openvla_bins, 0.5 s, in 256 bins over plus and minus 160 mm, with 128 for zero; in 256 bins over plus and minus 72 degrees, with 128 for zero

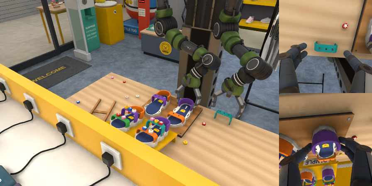R 237 52 1029, -17 97 19, 82 24 -52, 63, tips 0 -40 144, 12 40 146, -12 41 146. L 402 74 947, -4 87 50, -79 -33 51, 97, tips 0 58 145, 12 -56 146, -12 -56 146. Base. Camera 691, -3 -82 -57

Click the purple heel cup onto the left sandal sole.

128 134 134 128 128 128 97 128 129 128 128 127 128 128 127 128 128 127 129 128 128 128 196 128 128 128 128 128 128 128 128 128 128 128 128
